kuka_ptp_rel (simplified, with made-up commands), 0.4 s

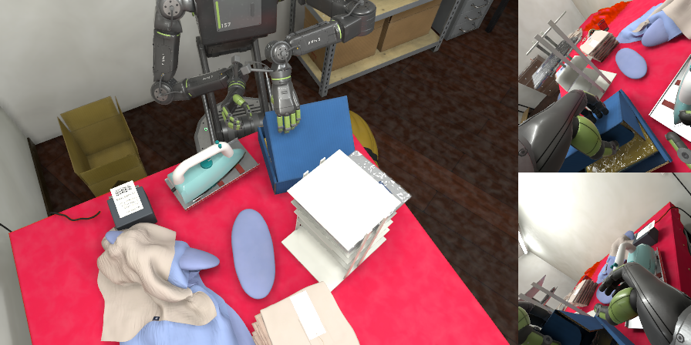R joints 22 20 -66 123 -62 -91 159, 455 -65 171, 93 37 3, 37 -93 2, 23, tips 15 28 124, 21 66 125, 4 66 125, -13 66 122, -27 68 110. L joints 101 26 -93 104 63 -81 80, 514 39 200, 1 -1 -100, -100 2 -1, 51, tips 15 -11 125, 21 -76 125, 4 -78 125, -12 -73 121, -28 -76 109. Torso joints 380. Base. Camera 1316 -207 1309, -49 11 -86, 24 97 -1

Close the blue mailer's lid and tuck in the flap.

R: PTP_REL {A1 -2.30, A2 9.43, A3 2.32, A4 9.46, A5 2.51, A6 -0.31, A7 0.12}
R: GRIP(23.0)
R: SET_thumb({thumb_x -0.3, thumb_y -2.1, thumb_z 0.1})
L: PTP_REL {A1 -2.74, A2 1.35, A3 -4.76, A4 11.11, A5 -15.91, A6 -1.62, A7 12.42}
L: GRIP(32.1)
L: SET_thumb({thumb_x -0.6, thumb_y 4.4, thumb_z 0.9})
L: SET_index({index_x 0.2, index_y -0.5, index_z 0.2})
L: SET_middle({middle_x -0.2, middle_y 1.0, middle_z 0.3})
L: SET_ring({ring_x 0.0, ring_y 1.4, ring_z 0.0})
L: SET_little({little_x 0.0, little_y 1.4, little_z 0.0})
